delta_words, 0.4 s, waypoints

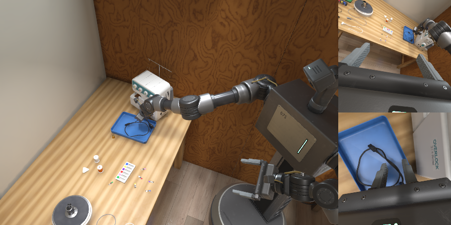R -128 1232 1110, -26 85 46, 57 -25 78, 34. L 299 852 485, -73 51 45, 35 -29 89, 110. Base. Camera 1337, 3 73 68, 100 -4 0

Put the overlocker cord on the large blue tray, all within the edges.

R right 20 up 4 near 2 cw 8 tipright 1 L right 0 B500500500
